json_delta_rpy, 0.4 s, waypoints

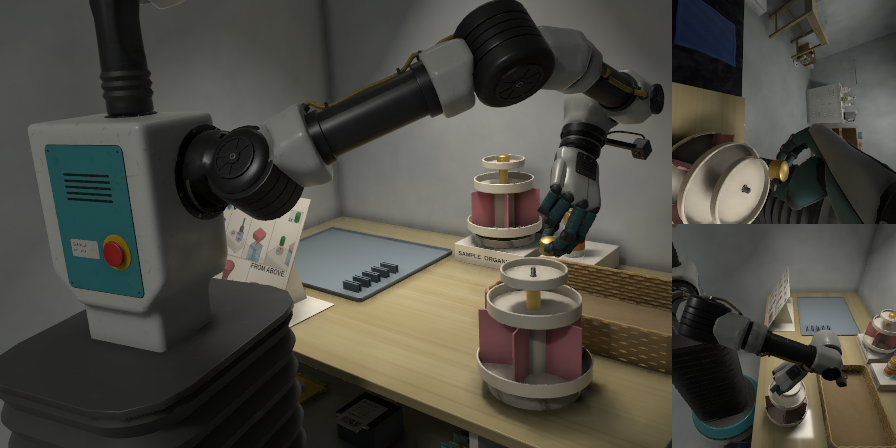R 317 -502 1073, -10 50 -86, -89 -43 -14, 23, tips 15 28 124, 23 67 125, 7 66 125, -9 40 59, -20 38 57. Base. Camera -637 -662 1399, 84 47 -28, 46 -88 -9

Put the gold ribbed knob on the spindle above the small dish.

{"arm": {"position": {"x": 4.8, "y": 3.0, "z": 0.0}, "rotation": {"roll": -0.1, "pitch": 0.3, "yaw": -0.3}, "grip": 0.09, "thumb": {"thumb_x": 0.7, "thumb_y": 9.1, "thumb_z": -2.7}, "index": {"index_x": -0.6, "index_y": -4.4, "index_z": -1.0}, "middle": {"middle_x": -0.2, "middle_y": -5.3, "middle_z": -2.0}, "ring": {"ring_x": -0.1, "ring_y": 0.1, "ring_z": -0.6}, "little": {"little_x": 0.7, "little_y": 0.0, "little_z": 0.4}}, "base": {"forward": -0.1, "left": 0.2, "turn_left": -0.1}}
